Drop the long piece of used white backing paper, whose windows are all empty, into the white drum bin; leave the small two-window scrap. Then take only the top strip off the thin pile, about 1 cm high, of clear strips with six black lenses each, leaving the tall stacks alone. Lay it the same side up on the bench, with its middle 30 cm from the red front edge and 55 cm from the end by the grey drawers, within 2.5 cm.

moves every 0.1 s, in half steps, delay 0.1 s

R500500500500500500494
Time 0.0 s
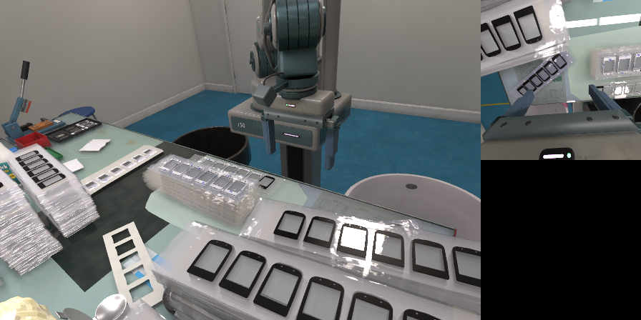C531 R522569361500600500421500561110e528468438

R480500502500502500500
R448502501500506500492
R416504501500510500500
R398504503500512500492
R392504504500512500500
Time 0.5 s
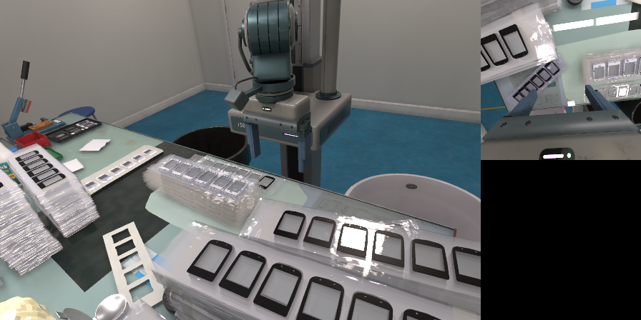C531 R510570362500600500424500565088e524469438

R390508504500512500492
R390512502500512500500
R390514502500514500495
R392518504500514502500
R392524504500512502494
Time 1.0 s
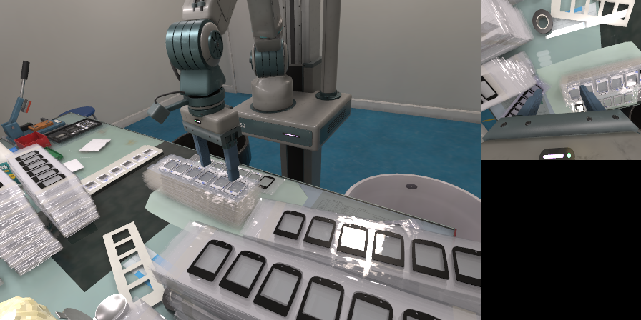C531 R481572362501600500432500573075e513472434

R394528501500512500500
R394530501498512500495
R396536503498512500500
R398540503500512500496
R400548503500512502500
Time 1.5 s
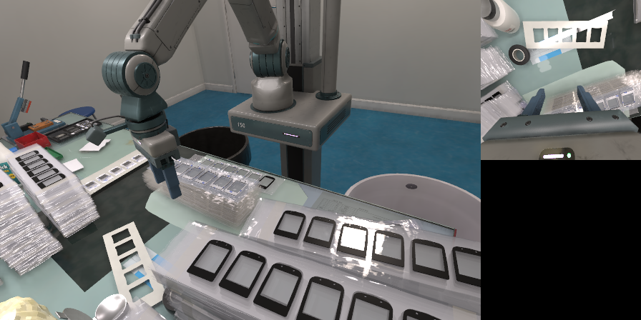C531 R450582363501600500441500581060e497482426

R404556503500510502500
R414564502500508500500
R420574501
R430580500
R440582501
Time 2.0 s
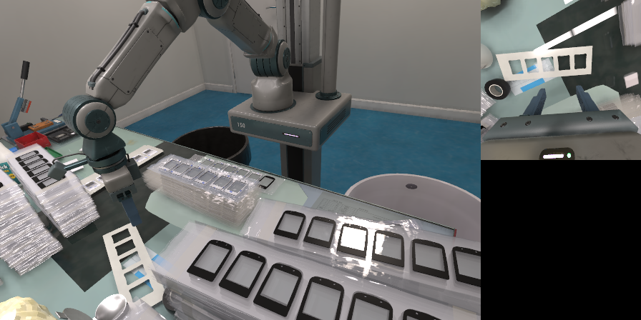C531 R430597364501600501446500584060e484495420

R452574502
R462560501
R476536500
R490514501
hold
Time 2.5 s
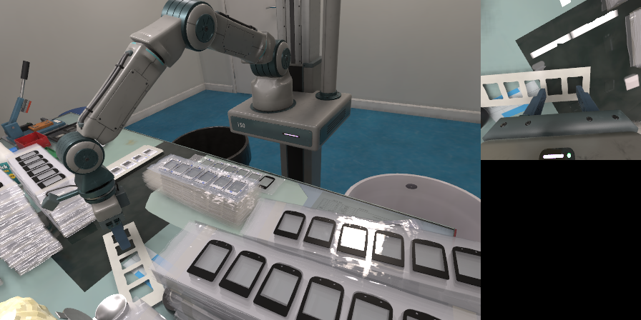C531 R419613364500600501446500584060e474510417

hold
R500500500
R500502500
R500506502
R500508502
R500508502
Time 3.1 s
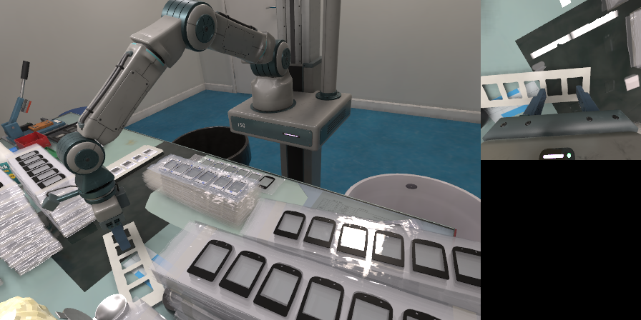C531 R419613364500600500446500584060e474510416

R498508502
R498508502
R500508502
R500508500
R500508500
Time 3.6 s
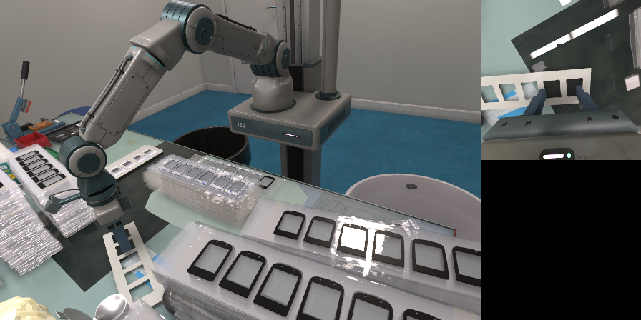C531 R419615364500600500446500584060e473511416

R500508500
R500508500
R500500500
hold
hold
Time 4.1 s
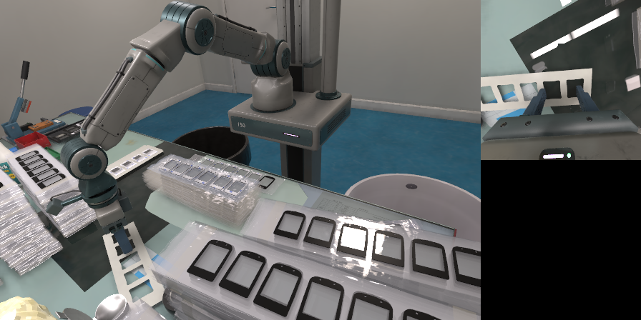C531 R419616364500600500446500584060e473511416

hold
hold
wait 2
R500502500500500500460
R500502500500500500460
R500502502500500500460
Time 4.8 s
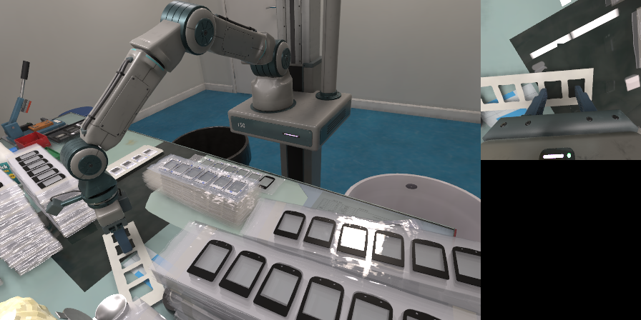C531 R419616364500600500446500584040e473512416

R500502502500500500490
R500502500500500500492
R500502500500500500493
R500502500500500500495
hold
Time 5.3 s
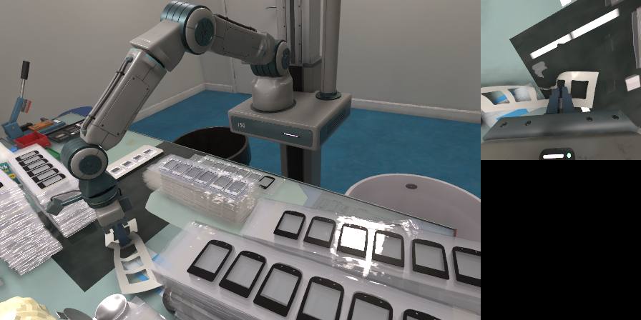C531 R419616364500600500446500584003e473511416

hold
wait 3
R503474506
R505444510
R509412511
R511398513
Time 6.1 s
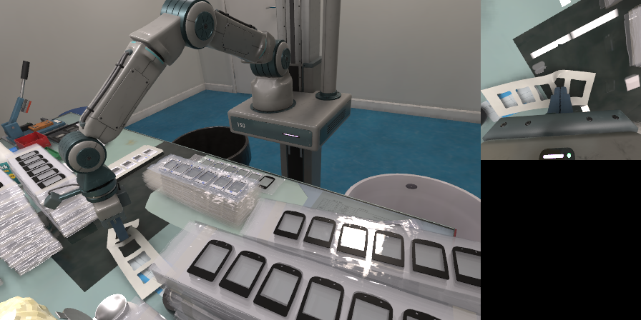C531 R420611365500600500446500584001e474507418

R512390517
R512388517
R514388517
R514386517
R518388520
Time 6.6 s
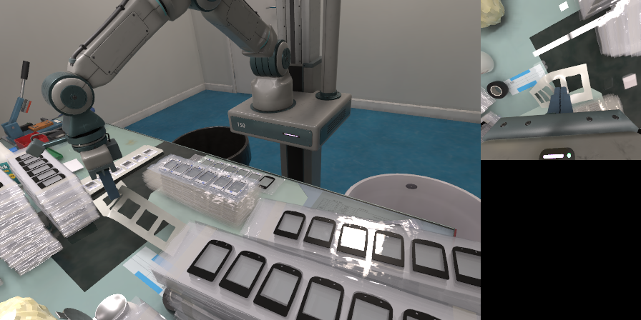C531 R423583369500600500446500584001e481490426

R526392524
R543400526
R557408531
R574422538
R586438543
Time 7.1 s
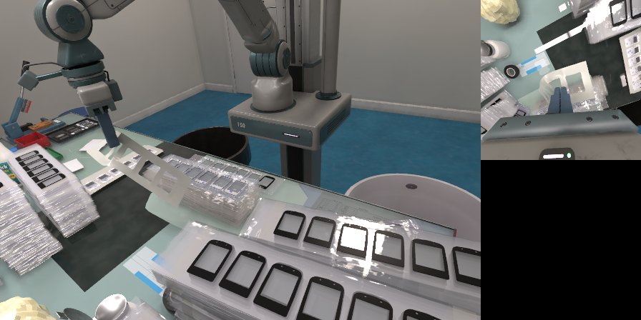C531 R432555376500600500446500584001e491475438

R596458544
R600472545
R602482545
R604488545
R606492543
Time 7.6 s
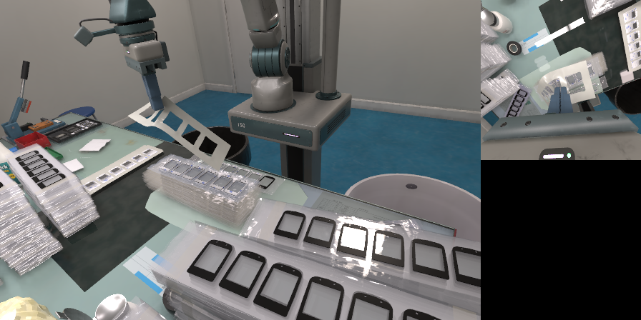C531 R457544387500600500446500584001e507461456

R606492543
R606494543
R606500543
R606506541
R608512537
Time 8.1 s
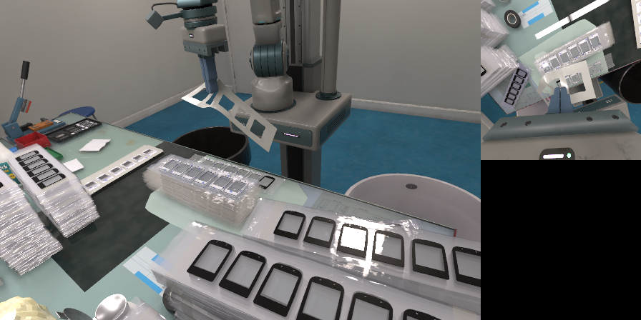C531 R488543400500600500446500584001e518454479

R607520533
R607528531
R605534527
R605540525
R604546521
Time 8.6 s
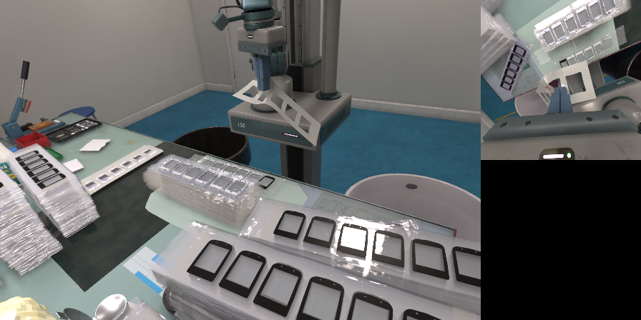C531 R514549407500600500446500584001e521453487

R602550519
R600554517
R600554517
R600554517
R600554517
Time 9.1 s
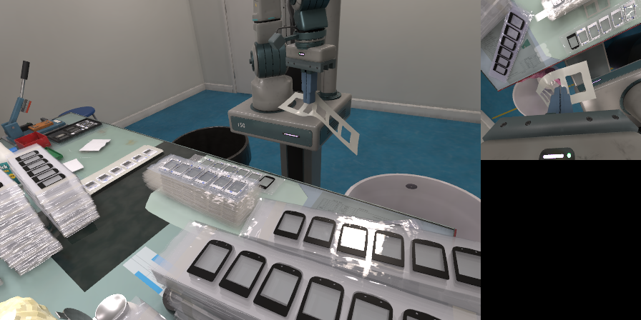C531 R541562413500600500446500584001e524454483

R600554515
R598556515
R598556517
R598558517e551520439
R596562516
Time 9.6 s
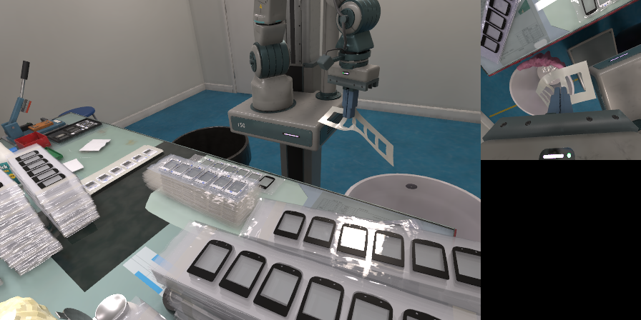C531 R567577417499600500446499584001e531456468

R592568516
R586574514
R582578515
R575584513
R567590512
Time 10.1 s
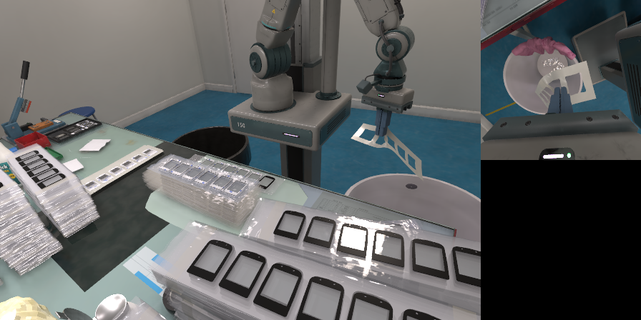C531 R591596421499600500446499584001e550466452

R557596509
R549602508
R543604508
R539602509
R535592507
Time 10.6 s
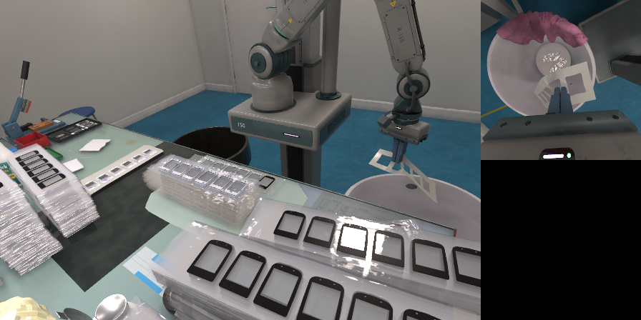C531 R606622424499600501446499584001e573484442

R528576503
R516544503
hold
hold
hold
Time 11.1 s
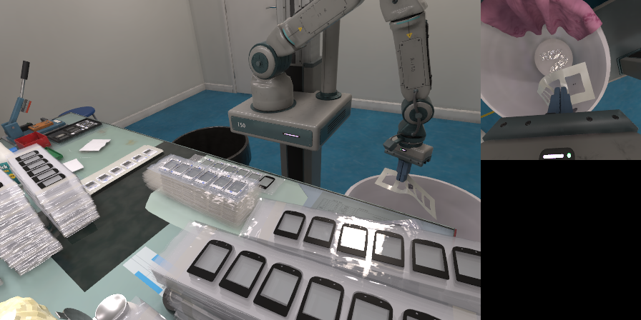C531 R612638425500600500446500584001e584497439

hold
hold
hold
R500500500
hold
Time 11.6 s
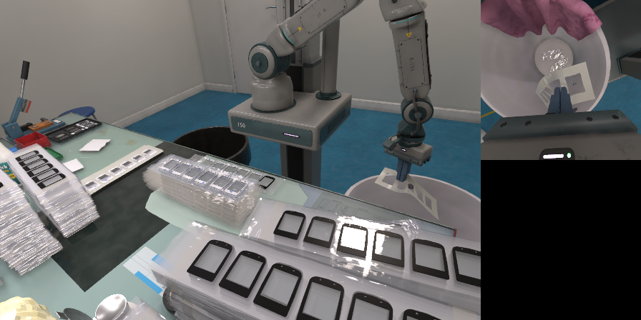C531 R611638425500600500446500584001e584497439

hold
hold
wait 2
R500498500500500500540
R500498500500500500540
R500498500500500500540
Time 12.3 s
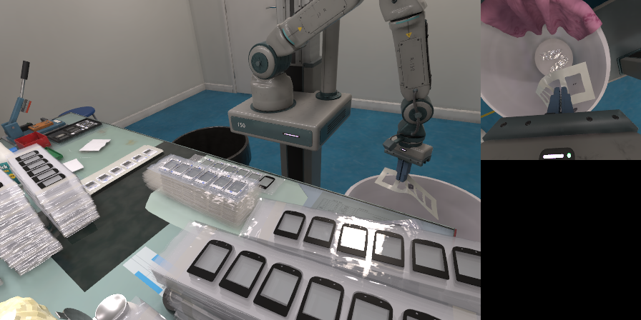C531 R612637425500600500446500584030e584496439

R500500500500500500540
R500500500500500500533
hold
hold
hold
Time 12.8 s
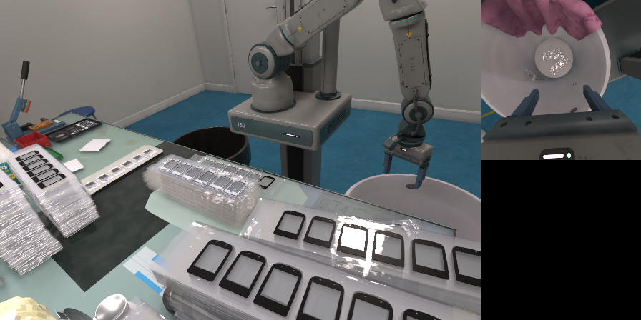C531 R612637425500600500446500584088e584497439

hold
R483470485500506500500
R467440469500512500500e447452491
R456420456498518500500e429440490
R452418452498518500500e425440497
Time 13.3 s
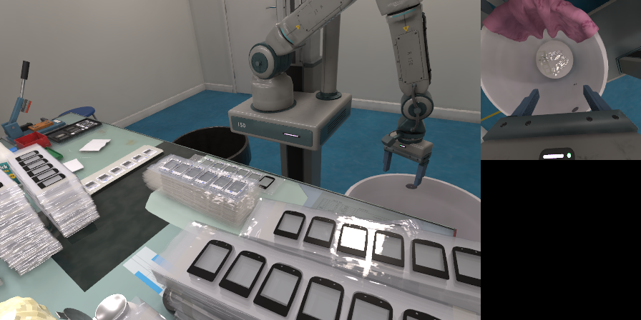C531 R607629420500600500451500587088e575488438

R452416452500518500500e424440505
R449416450500518500500
R445420447500518500500
R441428443500518500500
R436438437500520500500
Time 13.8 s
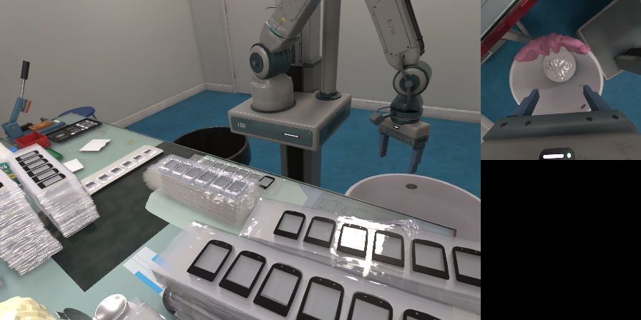C531 R595610408500600499465501594088e559477440

R432448432500520500500
R427458428498520500500
R425470424498520500500
R423482425500518500500
R423492423500518500500
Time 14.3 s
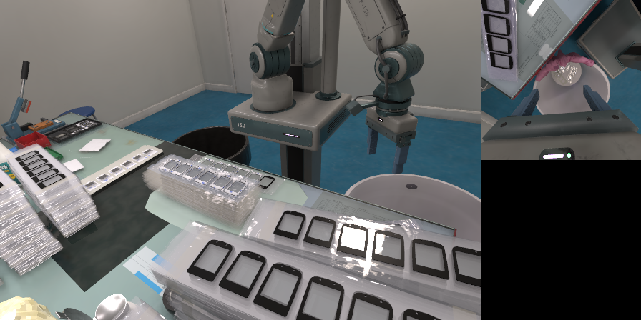C531 R577597390500600498482502598088e545471439

R421498421498518500500
R421504423498518502500
R423516425500518500500
R427528428500518500500e467536449
R439550441
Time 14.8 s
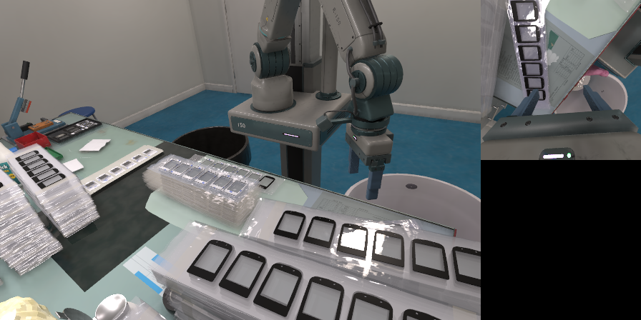C531 R556597370500600498499502600088e536476430

R456566456
R471566470
R480552482
R491528493
hold
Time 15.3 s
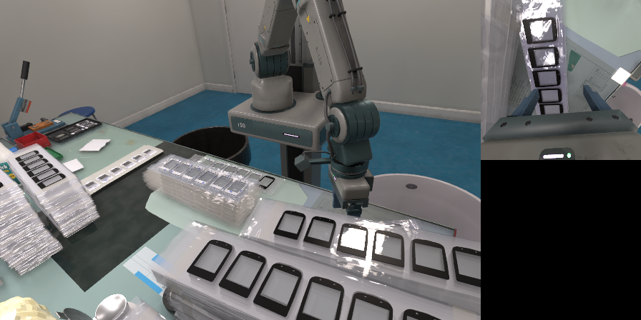C531 R545612359500600499503501600088e532487417

R500500500
hold
R500500500
R500502498500502500500
R500504498
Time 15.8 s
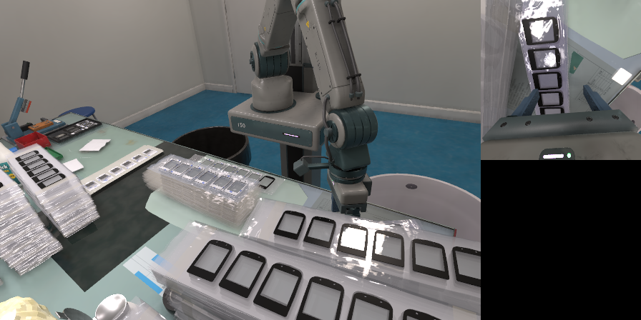C531 R545613359500600498503502600088e532488417

R498506496500502500500
R498506496
R498508498
R498510500
R500510502
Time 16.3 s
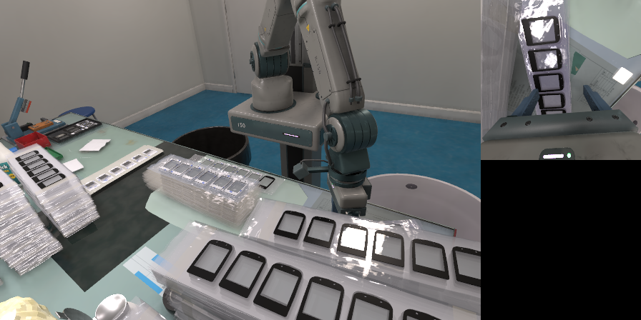C531 R545615358500600498505502600088e532489415

R500510502
R500500500
hold
R500500500
hold
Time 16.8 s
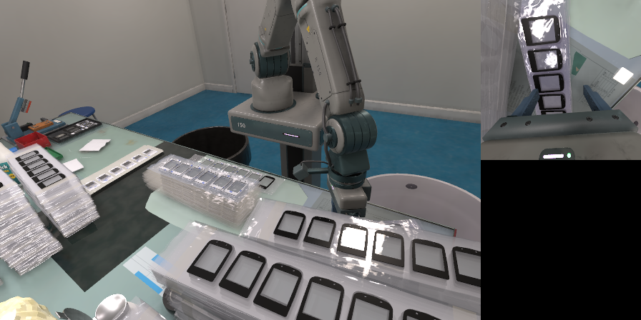C531 R544615358500600498505502600088e532490415

hold
hold
R501500512
R500500522
R500496518
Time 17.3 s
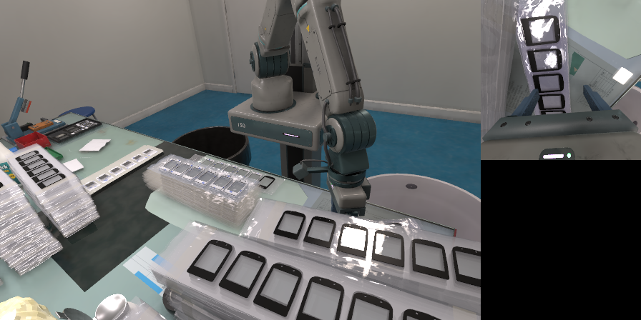C531 R545615359500600498505502600088e532489416

R500492502
R500492478
R499496462
R497504470
R499508488
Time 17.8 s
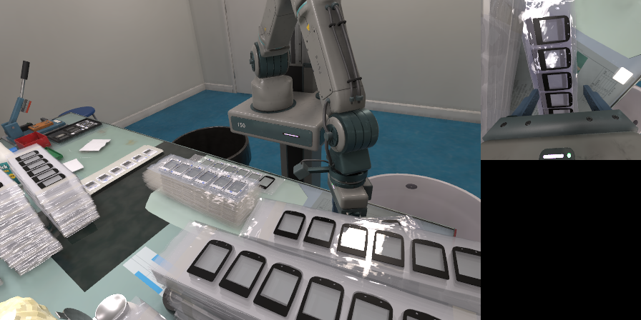C531 R544614356500600498505502600088e532490415

R500508500
R500508500
hold
R500502500500500500497
hold
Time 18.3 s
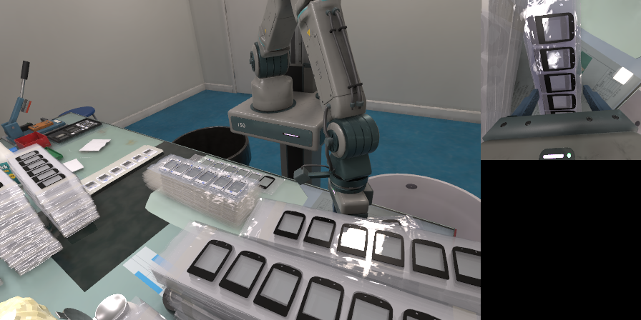C531 R544616355500600498505502600088e532491414

R500502500500500500497
hold
R500502502500500500497
hold
R500502502500500500497
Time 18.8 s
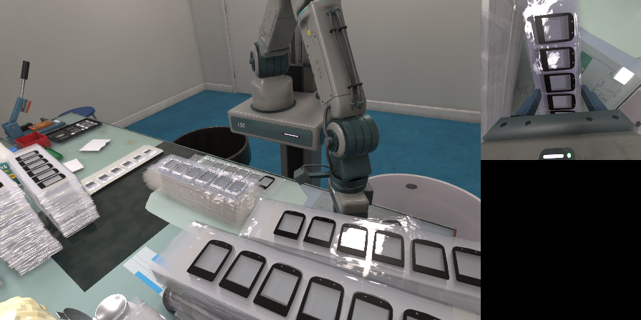C531 R544616355500600497505503600079e532491414

hold
R498502500502500500497
hold
hold
hold
R501486510
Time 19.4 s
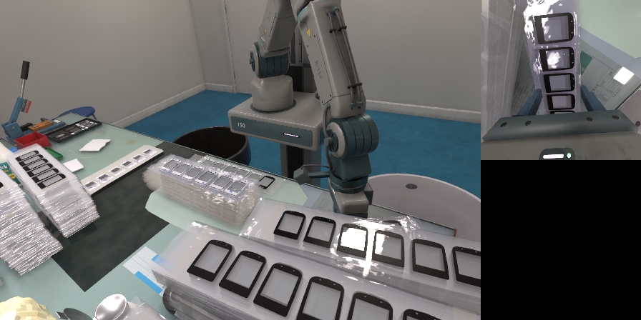C531 R544616355500600498505502600076e532491414

R500470520
R500452528
R501440532
R500422526
R498406520
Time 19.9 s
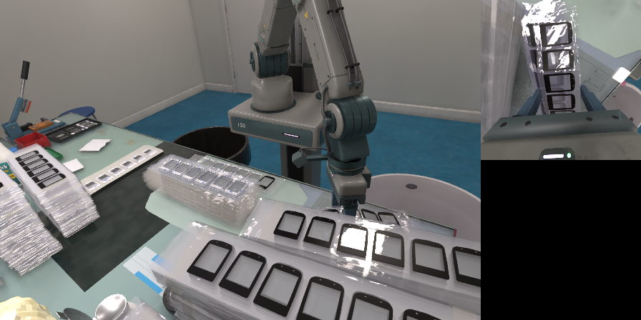C531 R545607360500600498505502600076e532484420

R495396512
R495392510
R493390509
R487390509
R473396512
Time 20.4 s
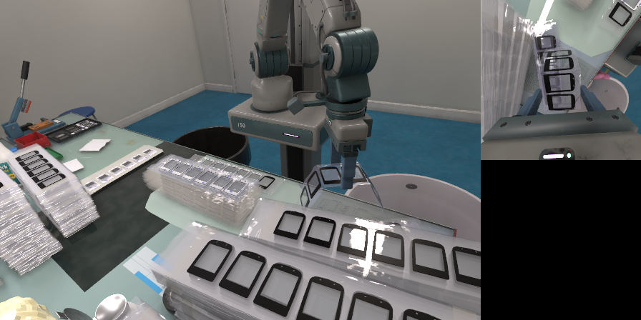C531 R543580364500600498505502600076e529470436

R457402516500502500500
R437416520500510500500
R420430523502516500500
R406450524502518500500
R400464525502518500500
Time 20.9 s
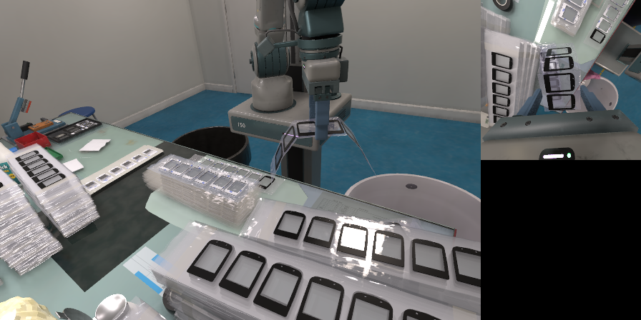C531 R530556369500600498511502599076e524462450

R396474525500518500500
R394478526500518500500
R392484524502518502500
R391488520502518502500
R391492516502518500500
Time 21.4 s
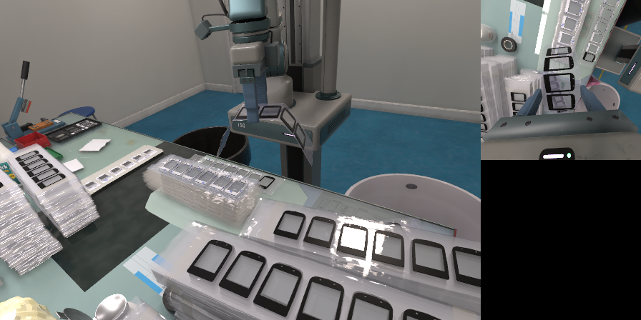C531 R503548375500600499527501596076e517459457

R389498514500520500500
R388508510500520500500
R392516504500520500500
R393524495500520500500
R395534491502520502500
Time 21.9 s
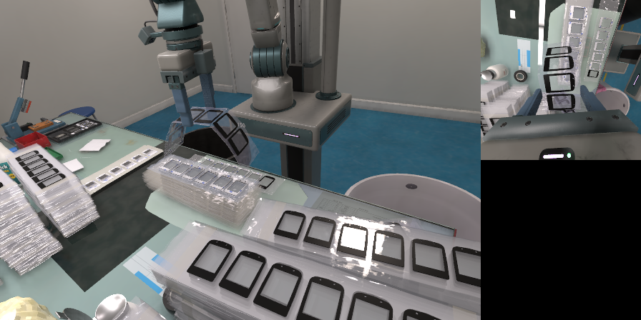C531 R474549378500600499544501590076e510461454

R401546489502520502500
R409558488500520500500
R427574492500514500500
R447590495500508500500
R474600496
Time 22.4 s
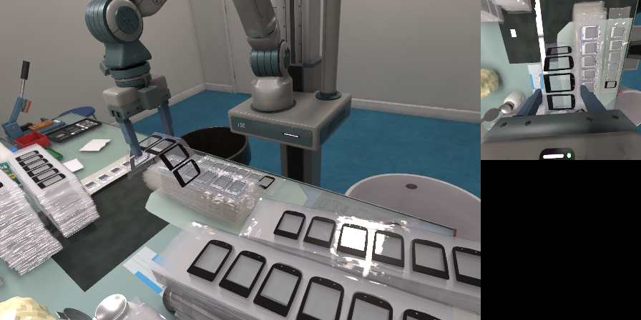C531 R449563376500600501558499581076e498470441

R492600497
R500590500
R500576500e480524480
R500564500
R500556500
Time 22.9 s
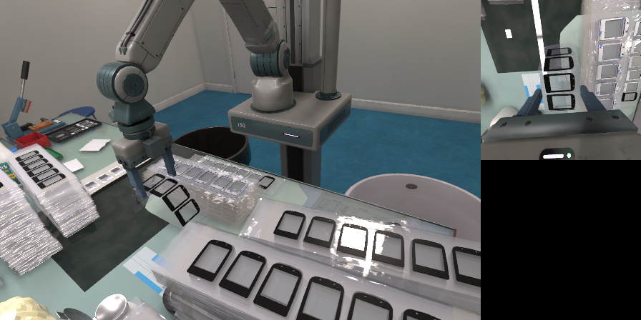C531 R446587375500600501560499580076e491479432

R502552500
R500552502
R500552502
R500552500
R500550500
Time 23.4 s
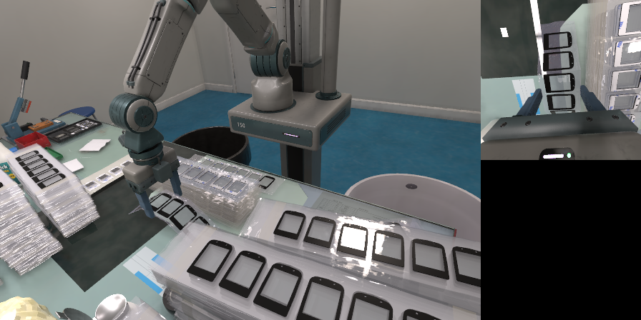C531 R446602375500600501559499580076e488485427

R500546500
R500540500
R500536500
R500528500
R500520500
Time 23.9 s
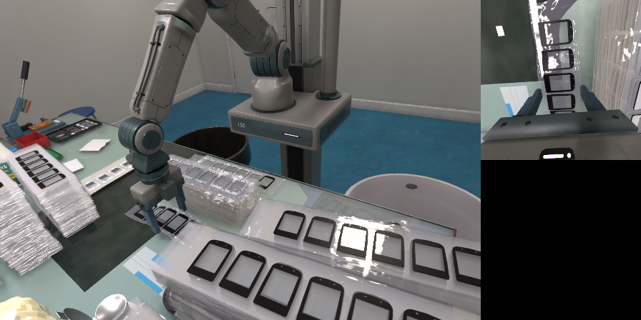C531 R446613375500600501560499580076e485492422

R500510500
hold
hold
R500500500500500500511
hold
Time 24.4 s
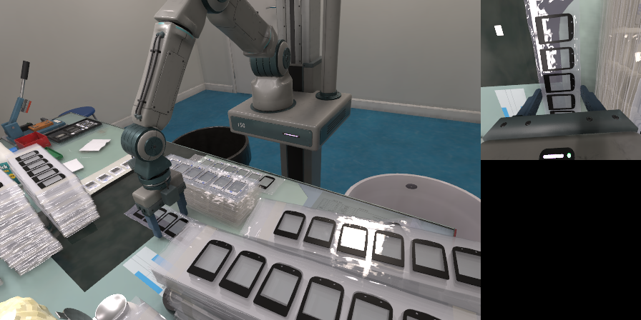C531 R446616375500600500560500580076e484493421

hold
hold
R500494500
R500476500
R500452500
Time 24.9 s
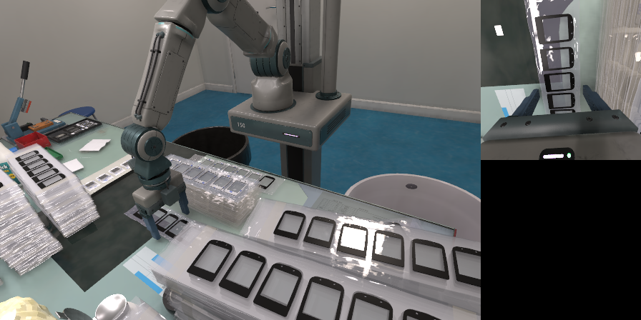C531 R446616375500600500560500580087e485493421

R500426500
R500408500
R502396504
R505390508500500500514
R511392515
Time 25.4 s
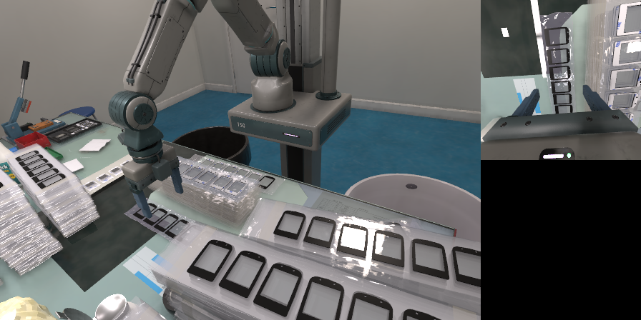C531 R446596376500600500560500580087e490483429

R518396522500500500510
R518408526
R516424523
R509456513
hold
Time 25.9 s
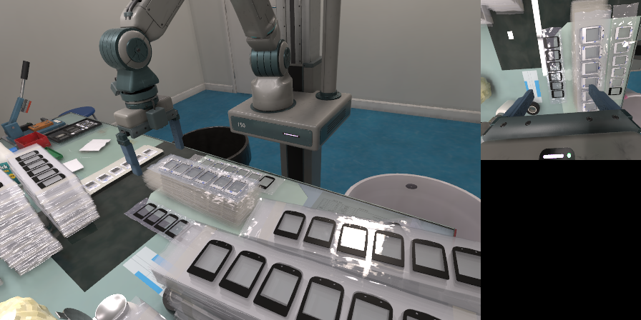C531 R450571381500600500560500580110e498470441

hold
hold
hold
hold
hold
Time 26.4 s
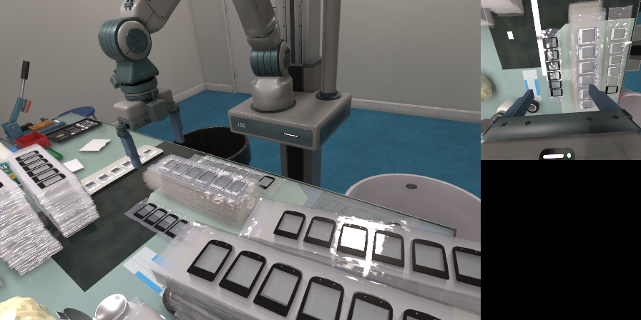C531 R450569381500600500559500580110e498469443

hold
hold
hold
hold
hold
